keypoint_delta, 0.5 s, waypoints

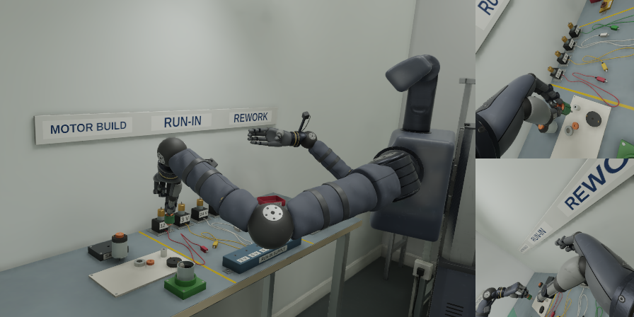R 114 230 1526, -56 1 -83, -83 -9 55, 96, tips 15 -12 123, 21 106 124, 4 106 125, -13 107 122, -28 104 102. L -168 385 1070, -11 99 5, 13 7 -99, 1, tips 15 -38 124, 24 -55 125, 6 -54 125, -10 -41 58, -21 -41 53. Base. Camera 1374, 1 21 98, 100 -6 0

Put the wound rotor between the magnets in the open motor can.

R500500500 L555513393502499499495500488t500492498i499505498m501503499r500499499l500499499 B500500500
